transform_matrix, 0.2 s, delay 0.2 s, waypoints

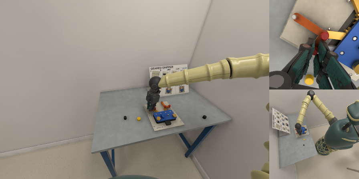R 644 -105 59, 5 3 -100, -87 -49 -6, 10. Base. Camera 138 3 576, 82 3 -57, 4 -100 0
matrix: 0.495 -0.868 0.051 0.644 -0.869 -0.494 0.027 -0.105 0.002 -0.058 -0.998 0.059; gripper: 0.010
base: 0.000 0.000 0.000

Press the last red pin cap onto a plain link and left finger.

matrix: 0.494 -0.868 0.049 0.644 -0.869 -0.494 0.027 -0.105 0.001 -0.055 -0.998 0.061; gripper: 0.000
